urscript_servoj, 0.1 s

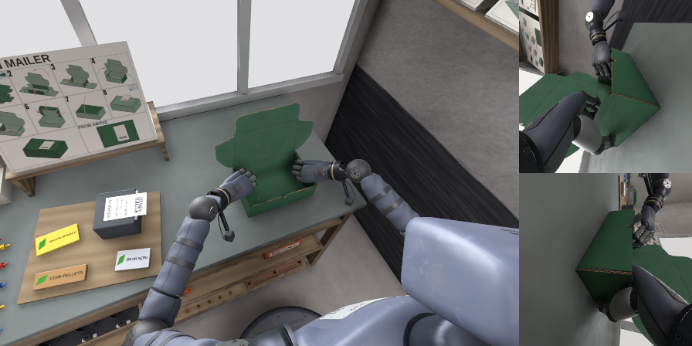R joints 22 29 -26 94 65 -48 -91, 602 -132 23, 72 8 -69, -5 100 7, 6, tips 14 34 124, 21 54 124, 4 56 124, -12 58 122, -28 58 109. L joints 21 31 -32 102 61 -39 -62, 572 87 48, 62 -19 -77, -16 92 -35, 35, tips 14 -23 124, 21 -72 125, 4 -73 125, -12 -69 122, -28 -71 109. Torso joints 642. Base. Camera 93 216 810, 55 -21 -81, -27 -96 7
servoj([0.3837, 0.4977, -0.4604, 1.6364, 1.1285, -0.8413, -1.5870]) # right
rq_move(239) # right
set_thumb([0.014, 0.034, 0.124]) # right
set_index([0.021, 0.054, 0.124]) # right
set_middle([0.004, 0.056, 0.124]) # right
set_ring([-0.012, 0.058, 0.122]) # right
set_little([-0.028, 0.058, 0.109]) # right
servoj([0.3636, 0.5403, -0.5549, 1.7741, 1.0731, -0.6842, -1.0759]) # left
rq_move(163) # left
set_thumb([0.014, -0.023, 0.124]) # left
set_index([0.021, -0.072, 0.125]) # left
set_middle([0.004, -0.073, 0.125]) # left
set_ring([-0.012, -0.069, 0.122]) # left
set_little([-0.028, -0.071, 0.109]) # left
set_torso([0.642])
set_base([0.000, 0.000, 0.0000])

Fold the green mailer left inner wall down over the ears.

servoj([0.3688, 0.4914, -0.4609, 1.6204, 1.1490, -0.8097, -1.6364]) # right
rq_move(255) # right
set_thumb([0.017, 0.048, 0.120]) # right
set_index([0.021, 0.051, 0.123]) # right
set_middle([0.004, 0.055, 0.124]) # right
set_ring([-0.012, 0.056, 0.121]) # right
set_little([-0.027, 0.057, 0.109]) # right
servoj([0.3676, 0.5279, -0.5739, 1.7876, 0.9422, -0.7151, -1.0315]) # left
rq_move(183) # left
set_thumb([0.016, -0.028, 0.124]) # left
set_index([0.021, -0.068, 0.125]) # left
set_middle([0.004, -0.071, 0.125]) # left
set_ring([-0.012, -0.068, 0.122]) # left
set_little([-0.028, -0.070, 0.109]) # left
set_base([0.000, 0.000, 0.0002])
